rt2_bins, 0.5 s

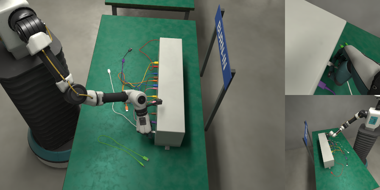R 284 -695 41, 27 -16 -95, -65 -76 -6, 2, tips 18 35 107, 18 57 108, 6 45 62, -10 43 55, -22 42 50. Base. Camera -206 -1154 1344, 38 43 -82, 77 -63 3

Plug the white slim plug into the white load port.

0 128 128 129 135 136 135 255 128 128 128 128 128 128 128 128 128 128 128 128 128 128 128 128 128 128
